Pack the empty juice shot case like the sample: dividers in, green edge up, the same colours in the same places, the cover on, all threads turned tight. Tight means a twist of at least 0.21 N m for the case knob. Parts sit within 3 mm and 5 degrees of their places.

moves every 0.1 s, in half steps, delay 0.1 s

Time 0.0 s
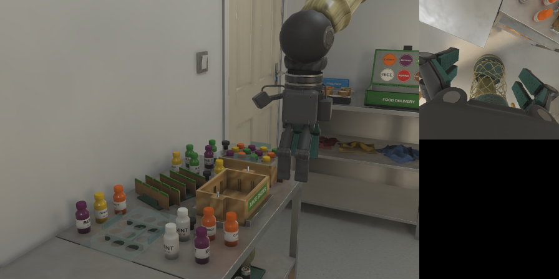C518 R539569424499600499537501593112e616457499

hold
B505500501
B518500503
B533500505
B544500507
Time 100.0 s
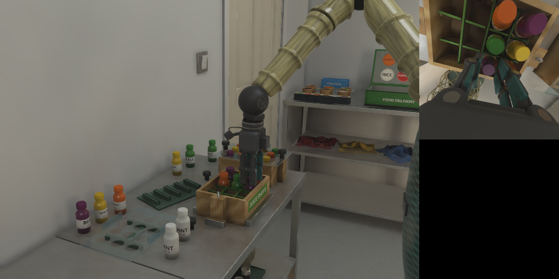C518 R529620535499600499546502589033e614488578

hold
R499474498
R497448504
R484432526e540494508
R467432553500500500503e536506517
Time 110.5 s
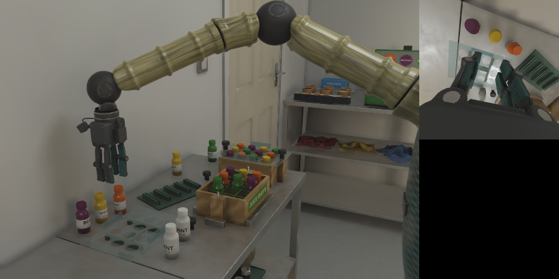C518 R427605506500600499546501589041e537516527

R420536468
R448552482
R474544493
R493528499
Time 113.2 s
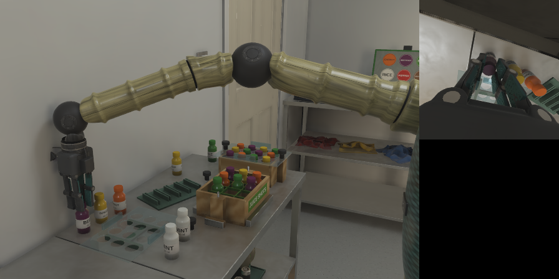C518 R411623501499600500546501589023e527535516

R503476501
R508450503
R529424507e527442529
R552418513
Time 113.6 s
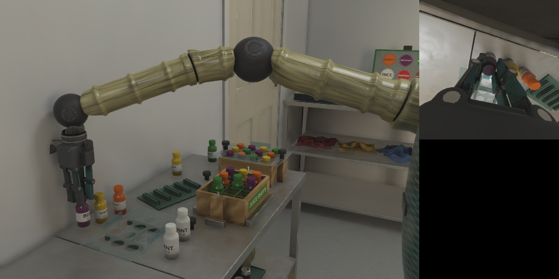C518 R413614502499600500546501589023e530528519

R574428524
R589442528
R599456529
R603464529e576426568
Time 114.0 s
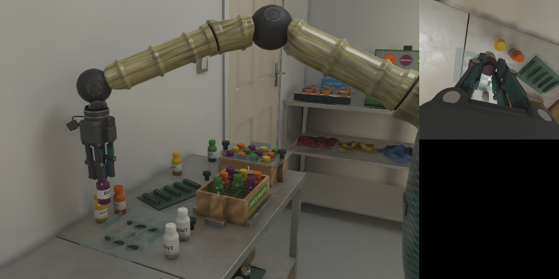C518 R431601507498600499546501589023e544508532

R607472532e579438569
R607478532
R607484532
R607486532e581452555
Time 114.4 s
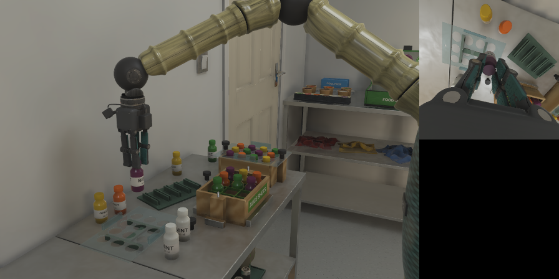C518 R451596513498600499546502589023e557497542

R609488531e582460554
R607490532e583464551
R607494532e584470548
R609494531e587472545
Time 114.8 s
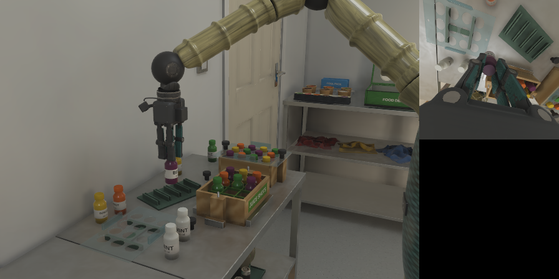C518 R477594520498600499546502589023e580486556

R609496531e588476542
R607498532e588480542
R609504531e590486543
R603510529e586494539
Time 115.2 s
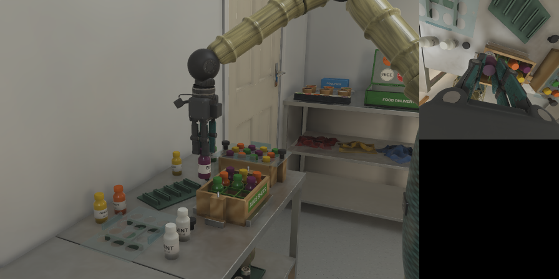C518 R500594526498600499546502589023e600481566

R587522524e567500533
R561532518e539506522
R532534510
R511524503
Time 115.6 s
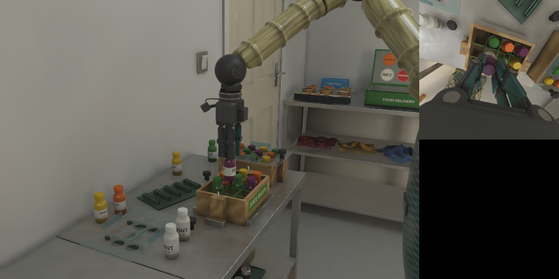C518 R514600530499600499546502589023e610482571

R502510499
R499502498
hold
hold
hold
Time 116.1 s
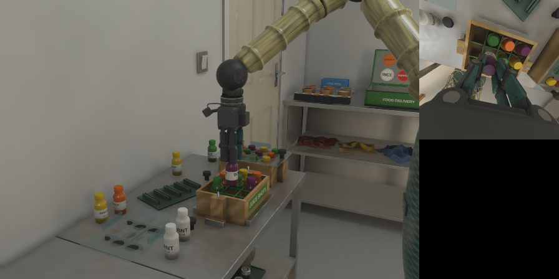C518 R514601531499600499546501589023e609482571

R499520498
R501542497502500499500
R501564497e466516500
R500572500e464524505
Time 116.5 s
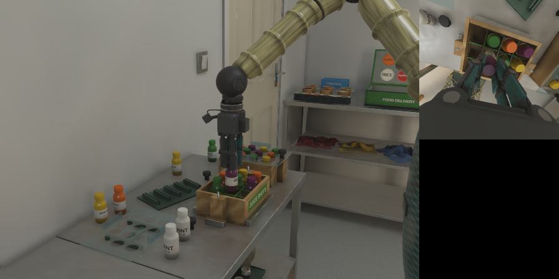C518 R514609530500600500546500589023e604484570

R500562500501500502500e468520503
R500542500
R501522497
R501510497500500500510
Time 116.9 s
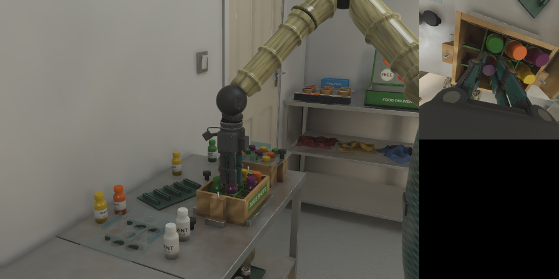C518 R514620530499600500546500589023e599487571

R502504499
hold
hold
hold
hold
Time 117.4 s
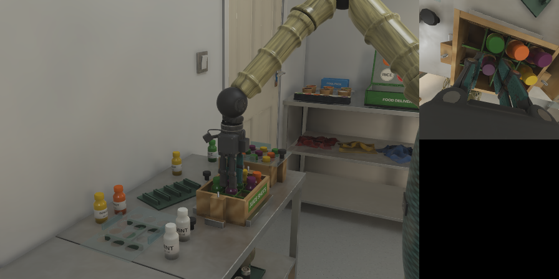C518 R514620530499600500546500589033e599487571

R500474500
R496448505
R483432524e535492511
R467434549500500500503e531506520
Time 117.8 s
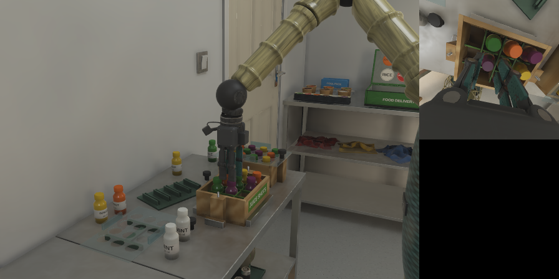C518 R513613531499600500546501589033e602485570

R450456573e514518522
R443484589499500498505e493530522
R438498593e482536521
R437500594e476536519
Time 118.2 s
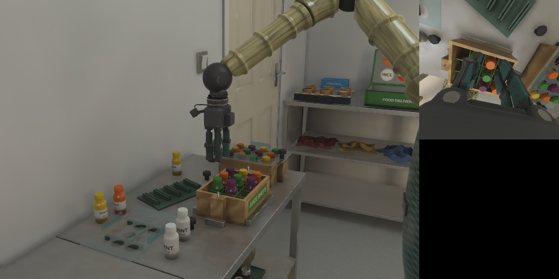C518 R503605548500600499546501589039e605489575

R438500593e473534514
R438502593501500502503e470536511
R437502594e467538510
R438500593e461538507
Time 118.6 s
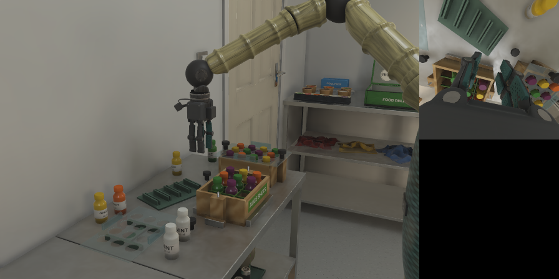C518 R488605571500600499546501589042e597499579

R437500594e457540504
R437502592e454544502
R437506592e445548499
R440516588
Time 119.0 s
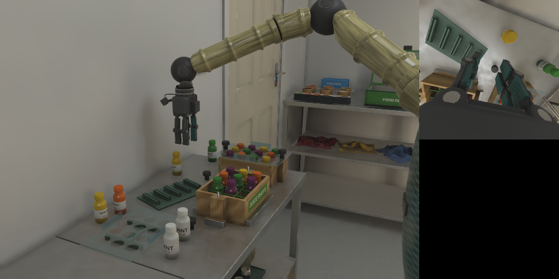C518 R475606592500600499546501589042e587509580

R452534568501500502500
R469550544
R485544519
R496528505
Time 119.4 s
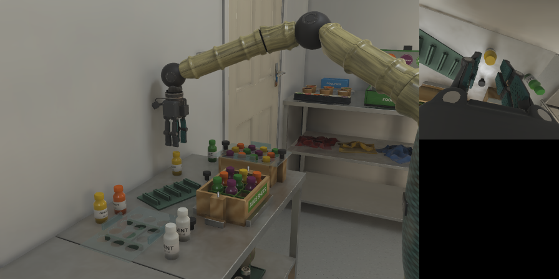C518 R467614603500600498546502589042e579518580

R499512498
R501504497
hold
hold
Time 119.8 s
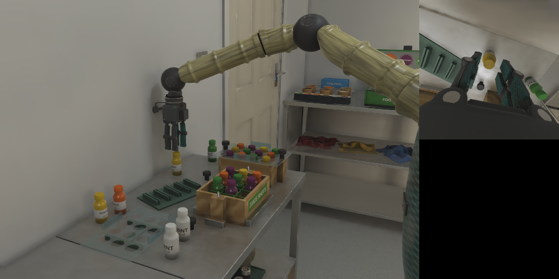C518 R467616603499600499546501589042e578519580

hold
R499516498
R499532498
R500534500e497520506
R500524500
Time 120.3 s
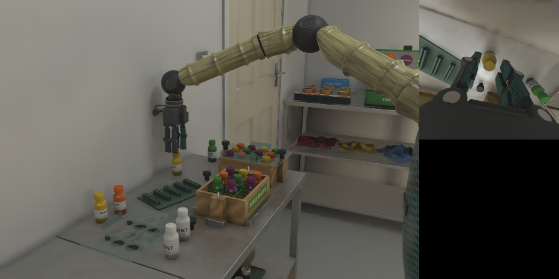C518 R467619603499600499546501589042e578520580

R502514499
hold
hold
R502498499500500500478
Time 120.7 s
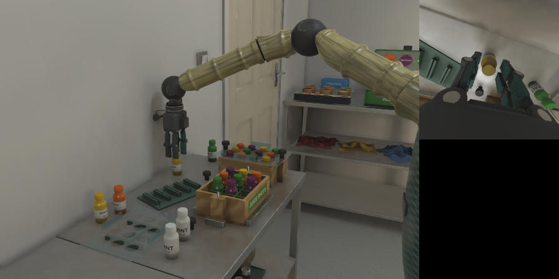C518 R467623603499600499546501589042e577522580

hold
hold
R499498498
hold
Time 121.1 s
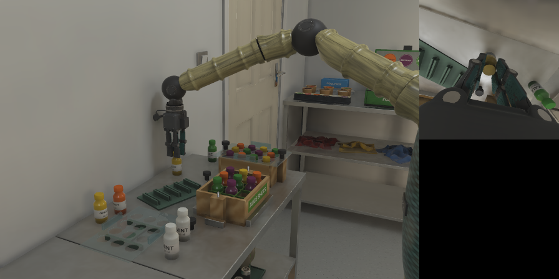C518 R467623603499600499546501589023e577522581

R499498498500500500495
hold
hold
R501474497
R505446493
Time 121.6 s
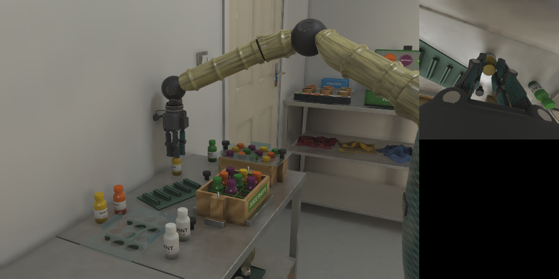C518 R467621603499600499546501589023e578521580

R517422476
R531414456e545442499
R546422437e556438502
R556438426e559438501
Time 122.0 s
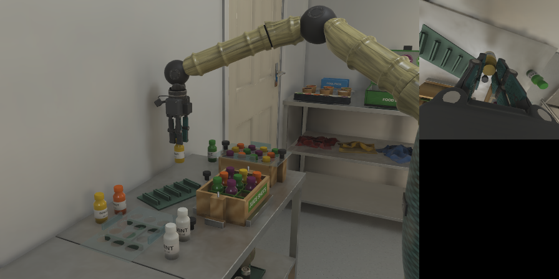C518 R473605595499600499546501589023e587509580

R560454417e558444499
R564464412e557450497
R566472411e554454496
R565478409e551458494
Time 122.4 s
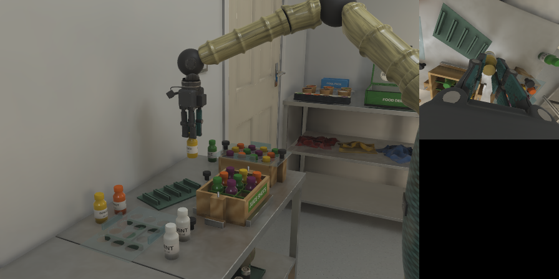C518 R487597576499600499546501589023e600498579

R566484407499500498500e548460493
R569488407e544464493
R569490407e540466490
R567492408e536468488
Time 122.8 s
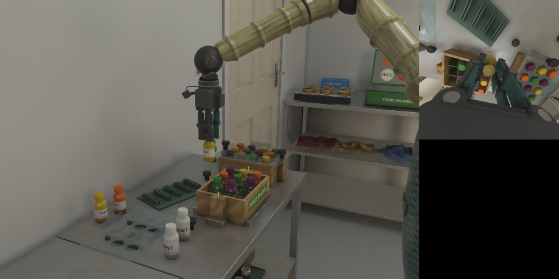C518 R501594557499600500546501589023e610489578

R566494407e533470485
R566496407e529470482
R569500407e525470483
R564506412e518474482
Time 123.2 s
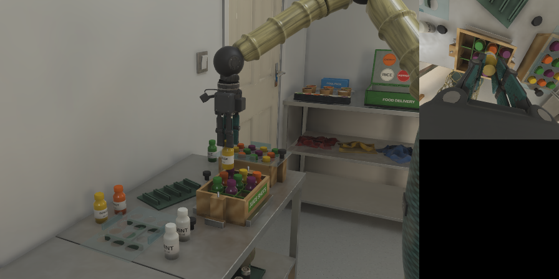C518 R516593537499600499546501589023e617482574

R554522426e503482485
R538536444e492492489
R518534470e486500494
R508526489e487506500
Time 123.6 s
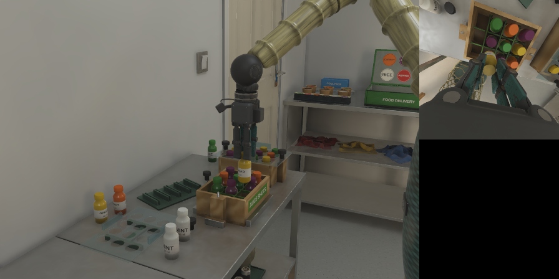C518 R524598525499600499546501589023e617479571

R502512499e495504503
Re498502501
hold
hold
hold
